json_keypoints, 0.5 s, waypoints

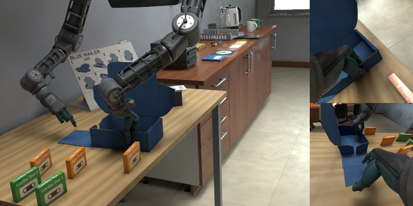R 320 -275 72, -40 19 -90, 60 80 -10, 57, tips 15 -3 124, 15 94 126, 6 44 74, -10 41 66. L 422 28 45, 16 -4 -99, 97 -17 17, 0, tips 15 -38 124, 22 -50 126, 5 -49 125, -13 -46 121. Base. Camera 1730 561 644, -90 -29 -31, -29 96 -7
{"right": {"points": [368.0, -297.9, 179.7, 297.4, -305.8, 75.7, 343.3, -244.8, 68.2], "thumb": [14.9, -2.7, 124.3], "index": [15.1, 94.4, 125.7], "middle": [5.9, 43.6, 74.1], "ring": [-9.8, 40.6, 66.0]}, "left": {"points": [402.2, 33.0, 163.4, 431.6, 26.5, 46.8, 412.2, 29.8, 43.4], "thumb": [15.0, -38.0, 124.4], "index": [21.5, -50.3, 125.7], "middle": [5.0, -49.2, 124.7], "ring": [-13.4, -46.4, 121.4]}, "base": [0.0, 0.0, 0.000]}

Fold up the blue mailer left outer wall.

{"right": {"points": [352.2, -397.3, 165.8, 338.6, -323.7, 65.4, 402.8, -308.6, 93.3], "thumb": [15.1, 1.3, 124.3], "index": [15.2, 92.2, 125.3], "middle": [6.0, 43.7, 74.2], "ring": [-9.8, 39.9, 65.5]}, "left": {"points": [391.1, 34.2, 171.5, 428.5, 27.7, 57.3, 409.3, 31.0, 52.6], "thumb": [15.4, -79.0, 100.4], "index": [17.8, -24.8, 112.8], "middle": [4.3, -41.9, 121.4], "ring": [-10.9, -38.7, 117.5]}, "base": [0.0, -0.1, 0.000]}
